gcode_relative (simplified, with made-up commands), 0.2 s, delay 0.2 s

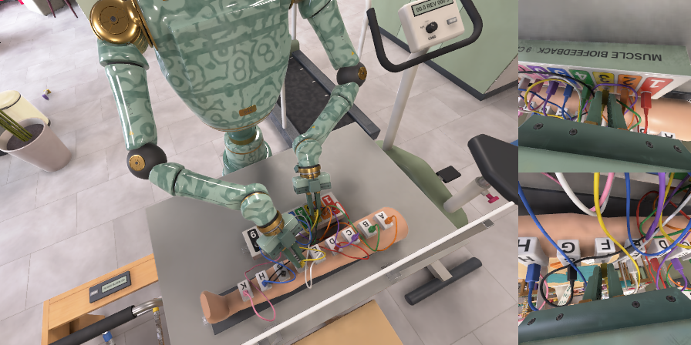R 594 -57 142, 67 25 -70, -35 94 0, 11. L 468 78 75, 69 -19 -70, 26 97 -1, 11. Base. Camera 716 -163 825, -52 15 -84, 40 91 -9

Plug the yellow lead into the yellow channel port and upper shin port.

T1 G91 G1 X0.4 Y0.5 Z-12.7 A0.0 B0.0 C0.0 S0.2
T2 G91 G1 X0.6 Y0.1 Z-12.4 A0.0 B0.0 C0.0 S0.2
